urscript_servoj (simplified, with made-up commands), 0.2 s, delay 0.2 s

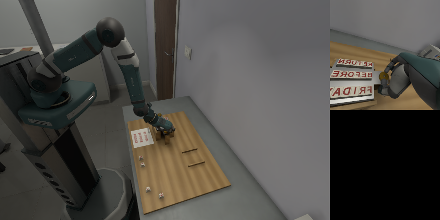R joints -18 54 120 -33 25, 532 179 100, 1 27 -96, 100 -3 0, 11, tips 14 28 107, 17 64 109, 7 45 63. Torso joints 790. Base. Camera 667 -475 773, -17 77 -61, 98 22 1
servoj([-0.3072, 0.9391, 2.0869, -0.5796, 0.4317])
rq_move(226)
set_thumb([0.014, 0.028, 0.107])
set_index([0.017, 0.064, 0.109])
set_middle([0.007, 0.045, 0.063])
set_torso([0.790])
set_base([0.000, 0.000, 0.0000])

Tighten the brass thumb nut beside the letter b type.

servoj([-0.2983, 0.9729, 2.1112, -0.6957, 0.6238])
rq_move(255)
set_thumb([0.020, 0.049, 0.095])
set_index([0.022, 0.041, 0.096])
set_base([0.000, 0.000, -0.0002])
